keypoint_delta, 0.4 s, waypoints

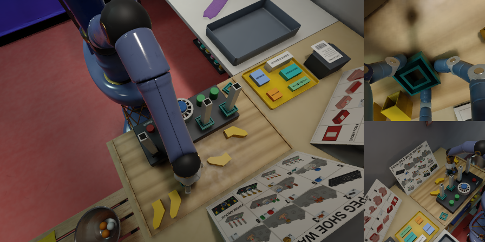R -19 697 80, 0 100 0, 86 0 -52, 49, tips 0 -36 147, 21 12 143, -31 21 146. Base. Camera 726, -6 92 40, 100 6 0

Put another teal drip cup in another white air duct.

R501430510521499505480500500t500509498i500500500m509488497 B500500500
